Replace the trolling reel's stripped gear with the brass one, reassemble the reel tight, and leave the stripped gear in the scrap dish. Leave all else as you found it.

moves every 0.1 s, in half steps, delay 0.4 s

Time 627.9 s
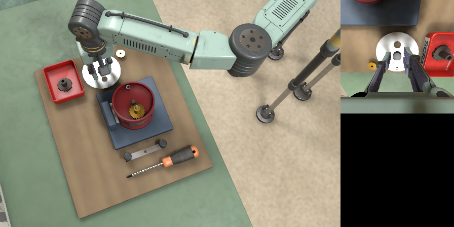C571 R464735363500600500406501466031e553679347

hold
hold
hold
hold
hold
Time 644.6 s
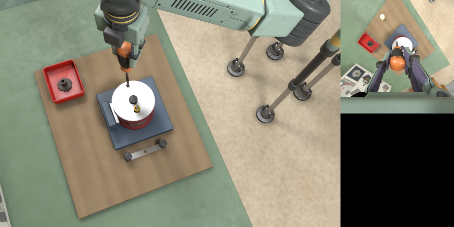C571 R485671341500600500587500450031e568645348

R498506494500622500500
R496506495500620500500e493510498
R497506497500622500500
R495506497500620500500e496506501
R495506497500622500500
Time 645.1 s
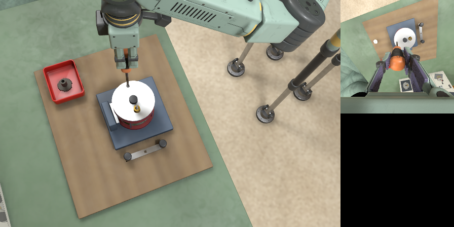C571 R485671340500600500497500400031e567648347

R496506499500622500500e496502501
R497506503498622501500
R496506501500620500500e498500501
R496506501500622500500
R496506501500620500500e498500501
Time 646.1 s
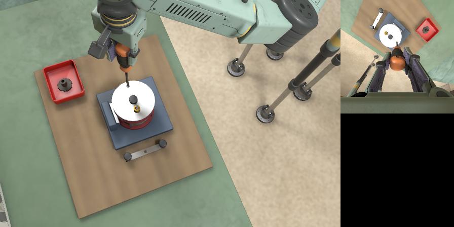C571 R484671340499600500420500560031e565650348

R501494497500410500500e506484506
R501498497500384500500
R501500497500380500500e504492501
R503500497500380500500
R504498499500380500500e509488503
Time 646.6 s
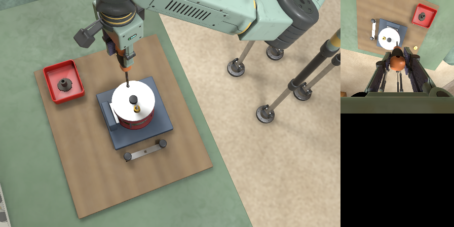C571 R484670340500600500434500575031e564649349

R504498501500382500500
R504498501500382500500e511488501
R504500499502380499500
R504500499502382499500e509486503
R503500503500380500500
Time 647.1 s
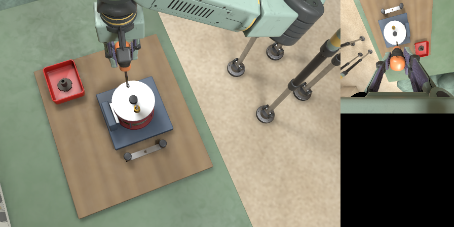C571 R484670340500600500402500478031e566646349

R503498503500382500500
R501498504500382500500e509486508
R501500504500380500500
R502498506500380500500
R499500504500380500500
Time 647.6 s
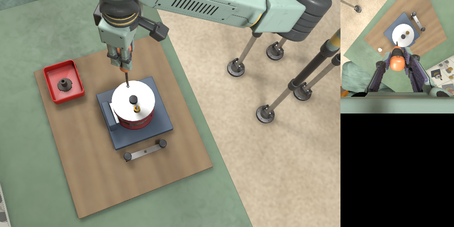C571 R485670340500600500474500404031e568643350

R497500505500378500500
R497500505500380500500
R497498503500380500500e497506499
R496498501500380500500
R496500499500378500500
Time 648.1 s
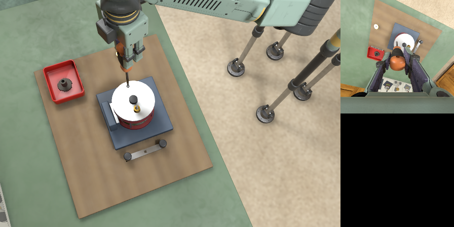C571 R485670341500600500565500424031e569640351

R496502499500388500500e498504501
R497508499500428500500
R500516500500474500500
hold
hold
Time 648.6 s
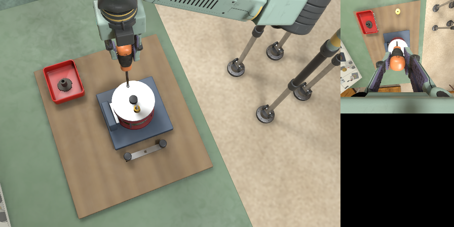C571 R484669342500600500594500533031e568640352

hold
R503508501500548500500
R504508501500596500500
R503508497502618499500e499518490
R501508496501620497500e496514493
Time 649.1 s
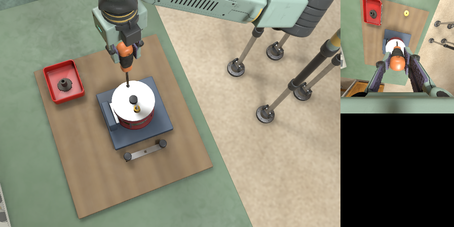C571 R484671342500600500586500552031e569641351

R502508499499620498500e498514492
R503508497500622500500e496516489
R502508493502624499500e497518490
R501508491502620499500e493516492
R499508496499622498500e494514495
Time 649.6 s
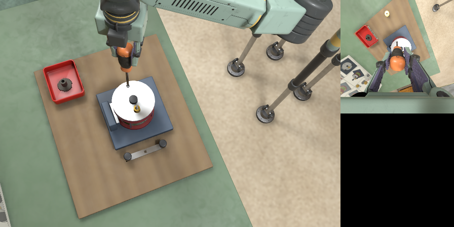C571 R485671342500600500598500479031e569644349

R497508497499620498500e491514499
R497508497499620498500e493514498
R499508496500620500500e496514495
R499508496500622500500e496514495
R497508497500622500500e494514495
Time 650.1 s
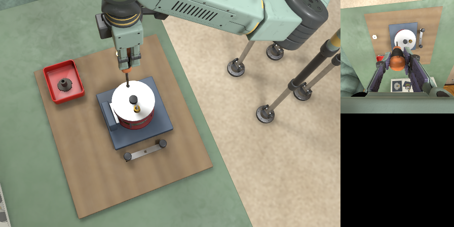C571 R485671341500600500516500401031e568647347

R497508497500620500500e492510496
R497508497500618500500e495506497
R494508500499620498500e494504502
R494508500499620498500e492502502
R494508502499624498500e494502502
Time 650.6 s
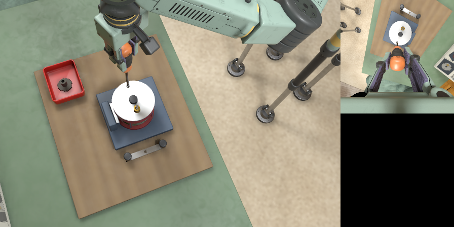C571 R485671340499600500420499440031e566650347

R496508499502622499500e498504501
R496508499502620499500e498504501
R499506503500612500500e499504498
R498500501500572500500
R500492500500520500500e500490506
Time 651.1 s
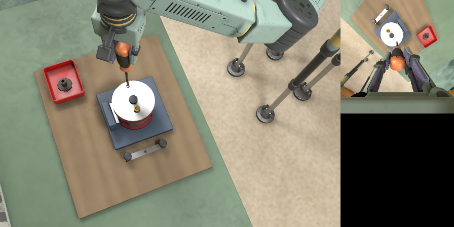C571 R484671340500600499409500542031e565650348

R499492498500458500500e504482507
R501494496500410500500e508486504
R501498497500388500500
R503500497500380500500
R506498498500380500500e510490499
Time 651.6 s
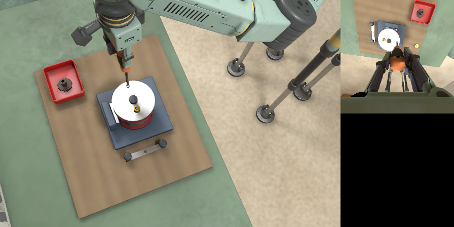C571 R483670341500600500447500585031e564650349

R506498498500382500500
R504500501500384500500e509488501
R503500501500384500500
R505500503500380500500e509486501
R503498503500380500500
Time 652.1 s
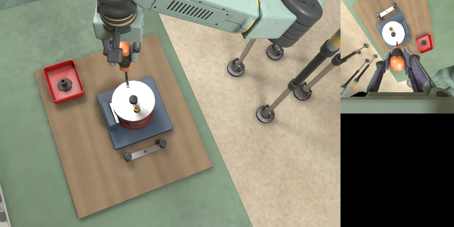C571 R484670340500600500400500498031e565647349

R503498503500382500500e509486503
R500500500502382499500
R501500504500380500500e509484508
R501500504500382500500
R501498504500380500500
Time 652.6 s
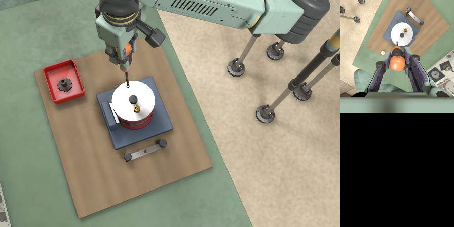C571 R485670340500600500454500411031e568644349

R499500503500382500500
R499500503500382500500
R497498503500382500500
R497498503500380500500e498504501
R496500501500382500500
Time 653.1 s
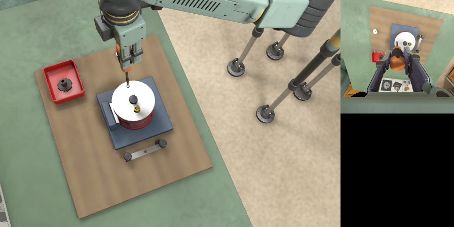C571 R485670341500600500557500418031e569641351

R496502501500382500500
R496500501500386500500e500504500
R499506503498430501500
R499514498500474500500
R499512498
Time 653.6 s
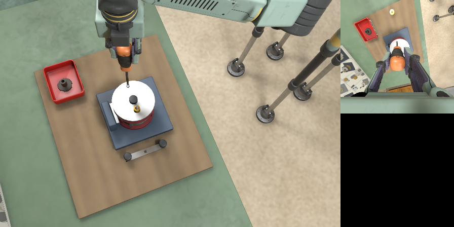C571 R485670342500600500600500500031e568641351

hold
hold
R502508499500548500500
R504508499500596500500
R504508499500620500500e500516487
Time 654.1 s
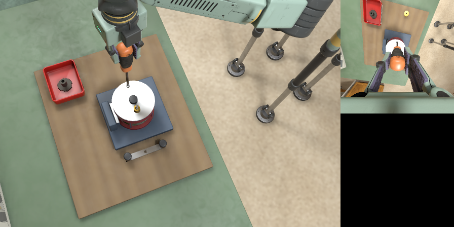C571 R484671342500600500585500552031e568641351

R506508498500622500500e499512490
R503508497500620500500e499514490
R500508494501620497500e496518493
R498508494501620497500e494516495
R501508496500622500500e498516492
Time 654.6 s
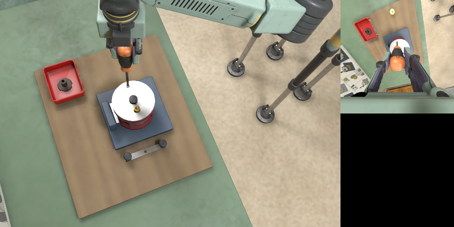C571 R485671342499600500599500489031e569644349

R501508496500624500500e498516492
R500508494500624500500e496516493
R498508494500620500500e494516494
R498508494500620500500e494514495
R496508495500622500500e491512497
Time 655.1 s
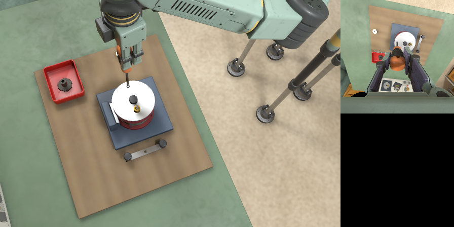C571 R486671341500600500537500407031e568647348

R497508497500620500500e493510498
R495508497500622500500e494508500
R495508497500622500500e496506499
R496508499500620500500e496504499
R496508499500622500500e496504499
